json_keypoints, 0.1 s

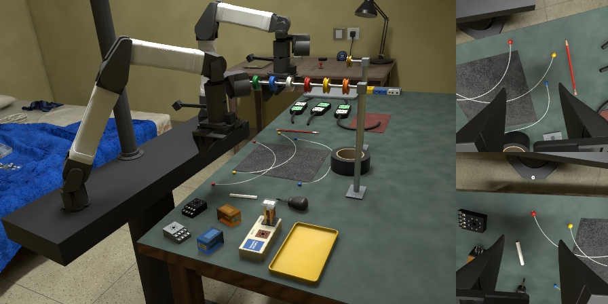R 272 21 128, 2 -1 -100, -3 100 -1, 75. L 278 408 177, -3 1 -100, 5 100 1, 73. Camera 919 -815 576, -52 75 -40, 84 54 -8
{"right": {"points": [269.7, 21.9, 247.6, 273.5, -26.7, 128.1, 271.0, 68.3, 127.1]}, "left": {"points": [282.2, 406.7, 296.5, 280.7, 454.6, 177.1, 276.2, 361.8, 176.1]}}

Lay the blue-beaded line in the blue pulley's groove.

{"right": {"points": [274.8, 2.6, 241.9, 281.4, -21.5, 121.2, 277.9, 34.3, 122.8]}, "left": {"points": [283.8, 406.9, 291.8, 282.9, 436.8, 172.3, 281.2, 380.9, 171.4]}}
